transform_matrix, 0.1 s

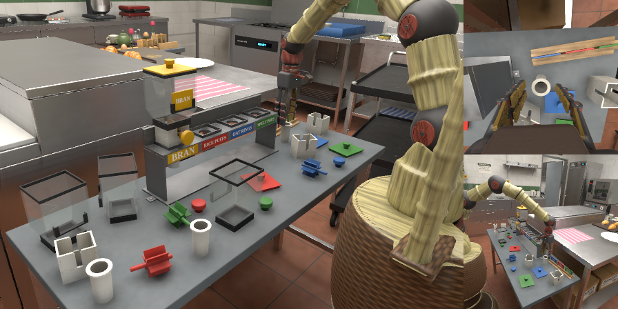R 636 -266 102, -1 0 -100, 6 -100 0, 68. Base. Camera -149 815 566, 64 -64 -43, -70 -72 3
matrix: 0.998 0.058 -0.010 0.636 0.058 -0.998 0.002 -0.266 -0.010 -0.002 -1.000 0.102; gripper: 0.068
base: 0.000 0.000 0.000

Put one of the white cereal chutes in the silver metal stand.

matrix: 0.998 0.058 -0.010 0.636 0.058 -0.998 0.002 -0.267 -0.010 -0.002 -1.000 0.089
